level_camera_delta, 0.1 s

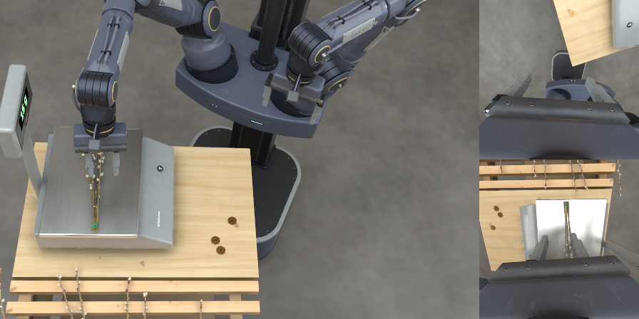R -170 1191 751, 3 97 -26, -99 0 -13, 44. L 254 1106 901, 0 100 0, -93 0 37, 110. Camera 1423, 10 82 56, 99 -12 0

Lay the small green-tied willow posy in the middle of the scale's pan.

done
